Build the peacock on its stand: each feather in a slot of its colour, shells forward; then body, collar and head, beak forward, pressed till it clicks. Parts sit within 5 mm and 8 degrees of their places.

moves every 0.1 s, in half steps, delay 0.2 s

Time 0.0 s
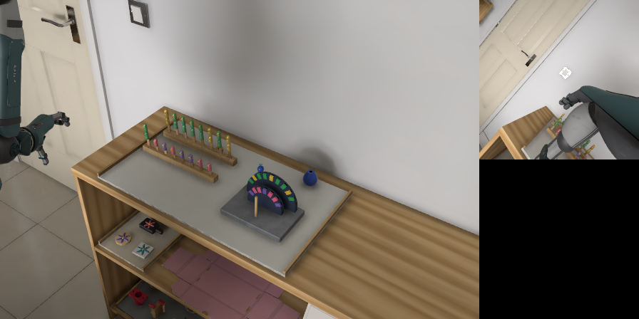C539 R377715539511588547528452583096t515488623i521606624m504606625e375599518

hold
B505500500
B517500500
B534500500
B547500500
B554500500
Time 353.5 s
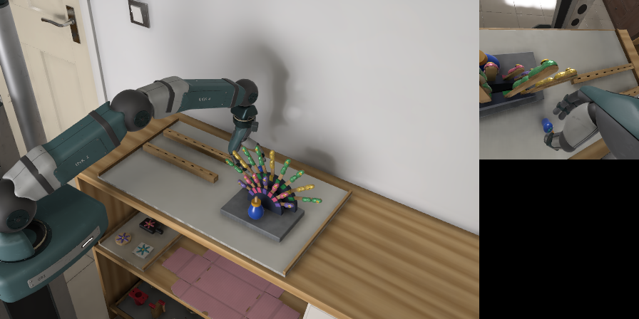C539 R513754563560580496420560504037t515521624i523573626m506573626e438675512

hold
hold
hold
hold
R504500499500496500500
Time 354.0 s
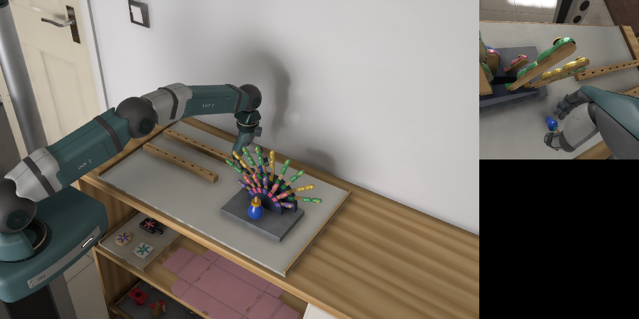C539 R515758563560580496420560504037t515521624i523573626m506573626e439679513

R505502496502494499500t500506500i500493500m500494500
R505502496t500512500i500487500m500488500
Ri500487500m500487500
R500500500500500500500t500511500i500493499m500492499
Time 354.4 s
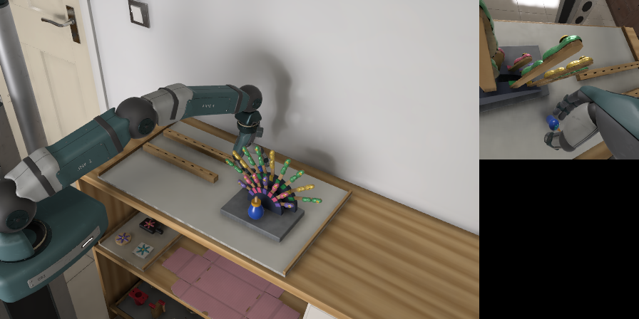C539 R516758562560580498420560502032t515523624i524570626m506570626e440679512

Rt500503500i500495499m500494499
Rt500501499i500498499m500499499
Rt501501498i500497499m500499499
R500498500t501505498i500496499m500498499
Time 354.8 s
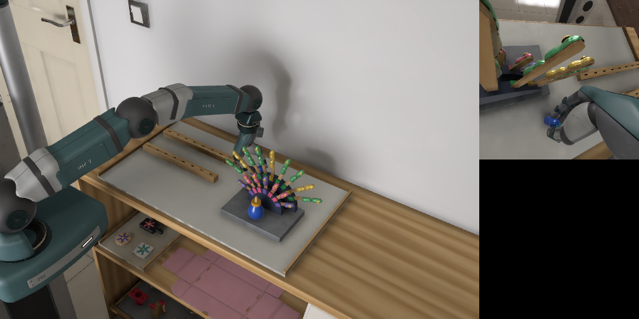C539 R516758562560580498420560502014t515531625i524560625m506560625e440679512

R500492500t501505499i500497500
R500488500
R499484498
R499478498i499497499
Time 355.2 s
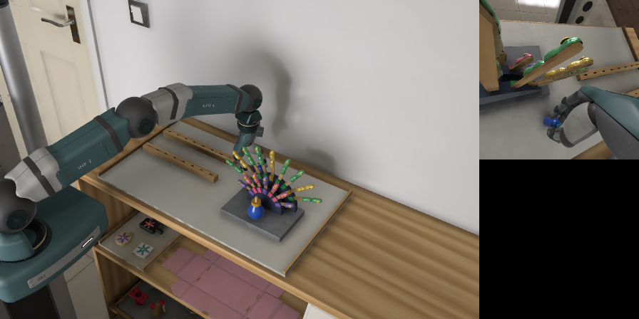C539 R516757562560580498420560502013t515532624i524559626m506560625e440679512

R500472500
R500472500
R500476500
R500486500
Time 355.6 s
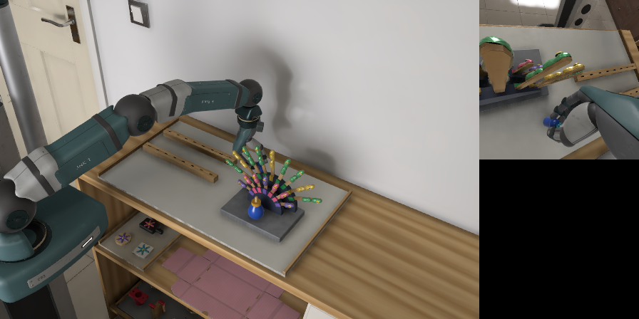C539 R516752562560580498420560502013t515532624i524559626m506560625e439677512

hold
hold
hold
R497498499
hold
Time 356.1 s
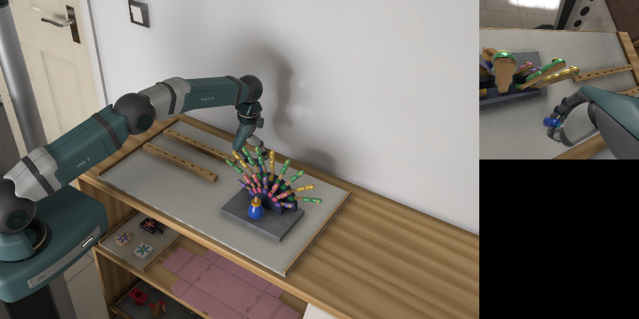C539 R516750562560580498420560502013t515532624i524559626m506560625e439676512

hold
hold
R496476495500504500500
R491448490500510500500
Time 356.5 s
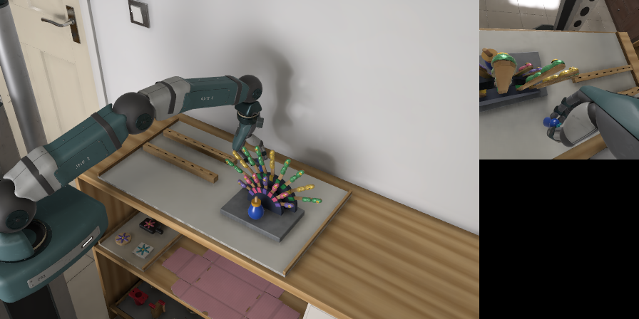C539 R516750562560580498420560502013t515532624i524559626m506560625e439675511

R485416484500518500500
R481400479500522500500
R480392477502524499500
R480390477502526499500
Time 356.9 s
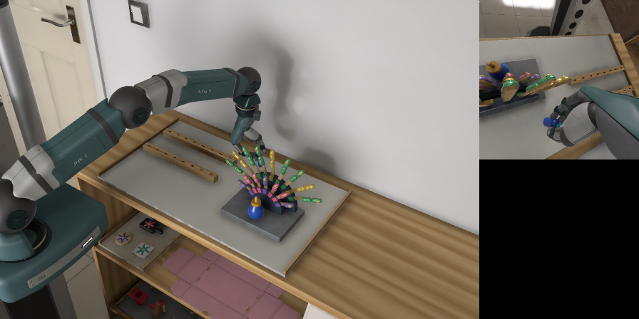C539 R514741560560580494421560508013t515532624i524559626m506560625e437669510

R481390479500526500500
R481388479500526500500
R482390476500526500500
R484396476502528499500
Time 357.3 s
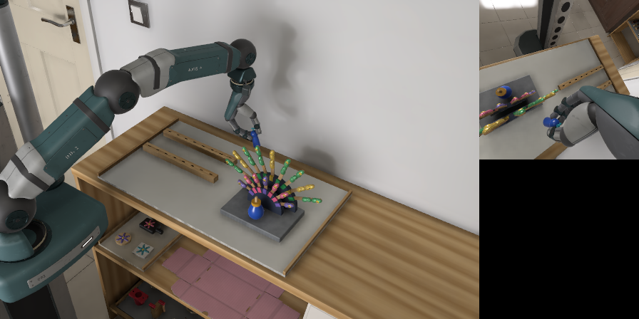C539 R510718555559579485424561522013t515532624i524559626m506560625e432657506

R490418476502534499500
R497442476502538499500
R505470475500540500500
R511486476500540500500
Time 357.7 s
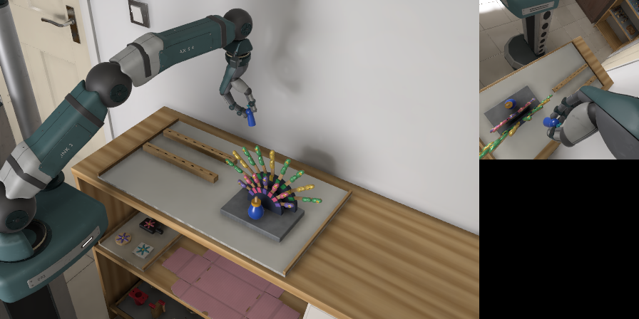C539 R507697550555579474431561538013t515532624i524559626m506560625e430651503

R514502479502540499500
R516510478502540499500
R516516478502540499500
R518516478502540499500
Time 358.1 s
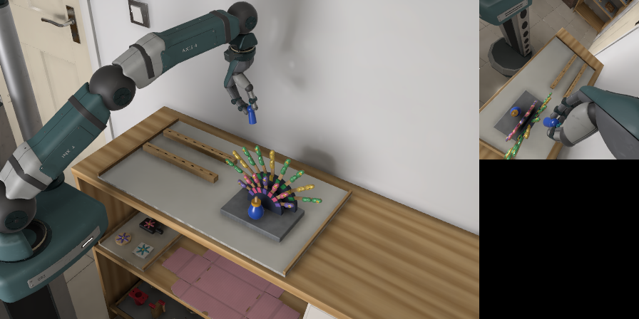C539 R508693545546579460444561557013t515532624i524559626m506560625e432653502

R519516479502538499500
R519516479502538499500
R518516478502540499500
R518516478504540499500
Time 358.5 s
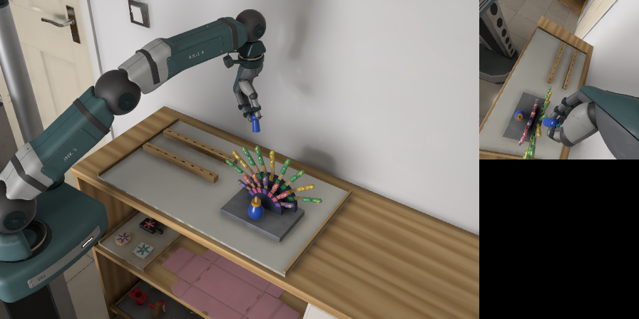C539 R511697540533580450462560571013t515532624i524559626m506560625e435655500

R518514478504540499500
R518514478502540499500
R520516477502540499500
R519516475504538499500
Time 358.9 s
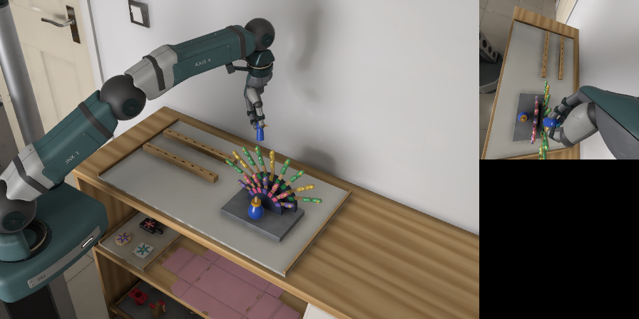C539 R514700535518581444485559579013t515532624i524559626m506560625e438657498

R518516476504538499500
R518514476504540499500
R519516475502540499500
R519514475502540499500
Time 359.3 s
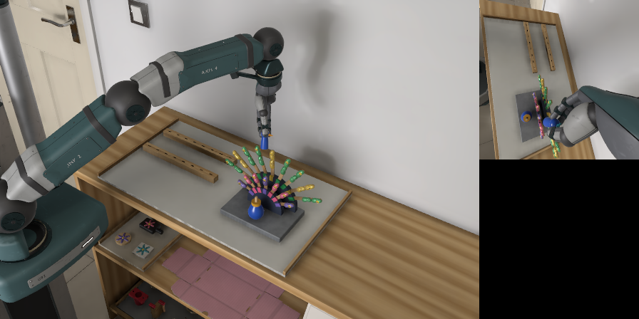C539 R518703531502582443508557582013t515532624i524559626m506560625e440659496

R518514476504540499500
R518514476504540499500
R517514474504538499500
R519516473504538499500
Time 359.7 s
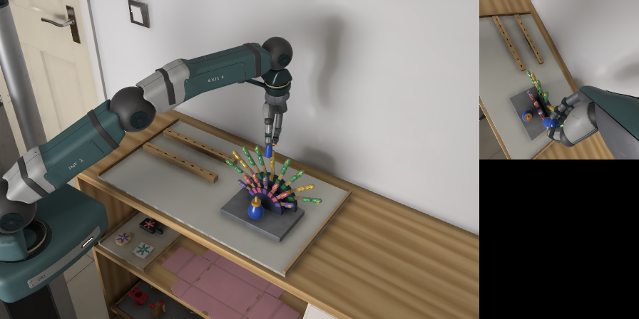C539 R521706526486583446531555577013t515532624i524559626m506560625e443661493

R517514474504540499500
R517514474503540501500
R519514473504540501500
R519516473504540499500
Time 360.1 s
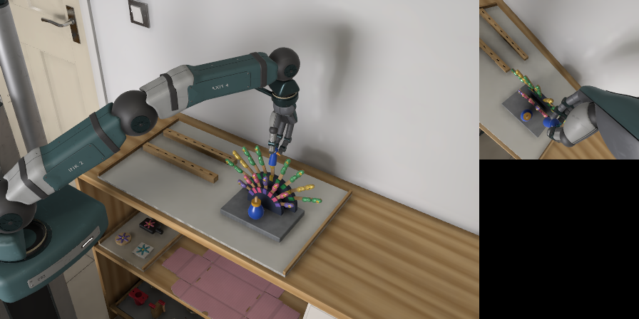C539 R524710521472584454552553567013t515532624i524559626m506560625e445661490

R516516472504540499500
R514514472504538499500
R517516474504538499500
R516514472504540499500
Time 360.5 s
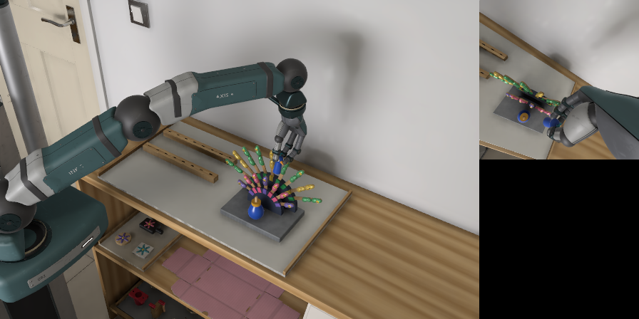C539 R527713516460585466569552550013t515532624i524559626m506560625e447662486

R514514472504540499500
R514514471504540499500
R516514472504540499500
R516516472504538499500
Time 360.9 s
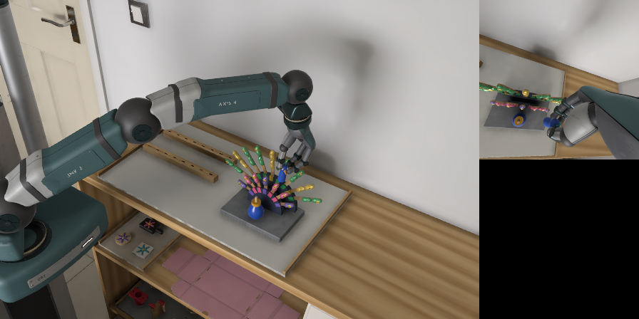C539 R530716511453586481581550531013t515532624i524559626m506560625e447662483

R514516471504538499500
R514516471504540499500
R514516471504540499500
R514516471504540499500
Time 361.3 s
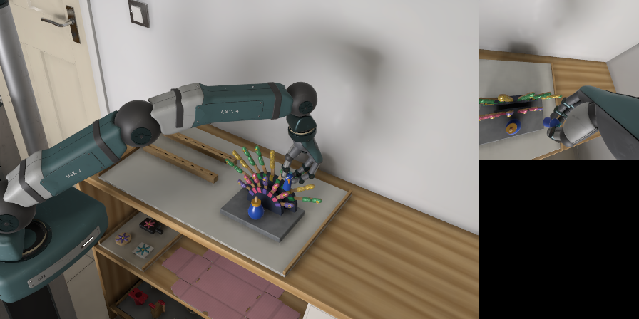C539 R533719506451587497586549509013t515532624i524559626m506560625e448661479

R512514471504540499500
R512514471504538499500
R511512476504532499500
R507510483502524499500
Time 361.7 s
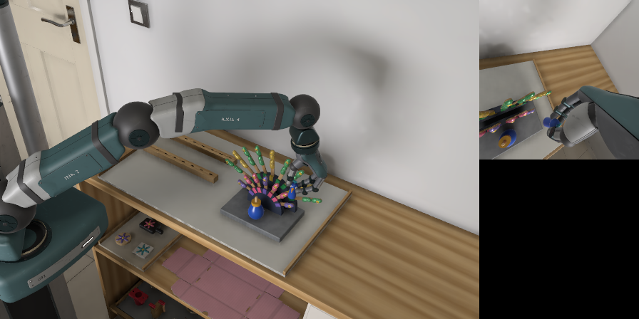C539 R536723500453587515586549485013t515532624i524559626m506560625e448660476

R503504491502514499500
R501502496
hold
hold
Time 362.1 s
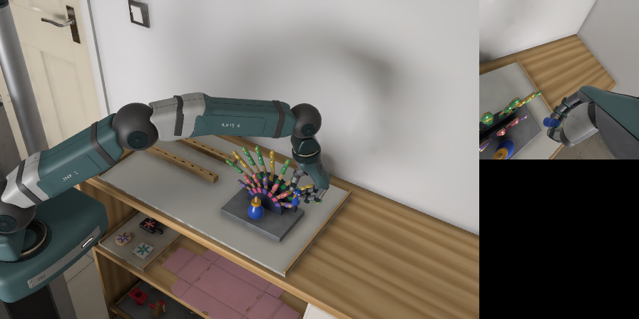C539 R538725497456586525582550471013t515532624i524559626m506560625e448659474

B499500500
B491500500
B476500500
B459500500
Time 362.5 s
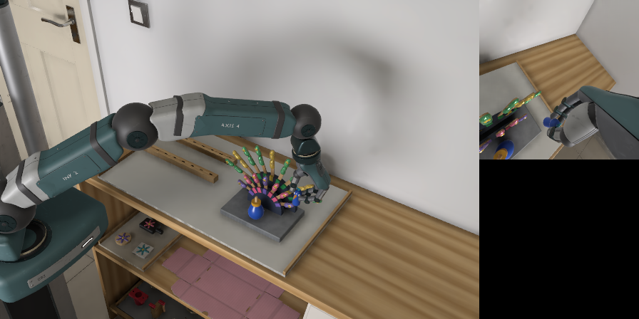C539 R538725497457587525582549471013t515532624i524559626m506560625e448659474

B449500501
B446500501
B451500501
B462500500
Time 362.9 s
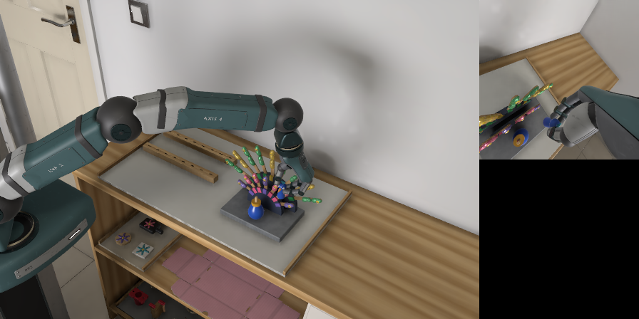C539 R526725505457587525582549471013t515532624i524559626m506560625e436659482

B479500500
hold
hold
hold
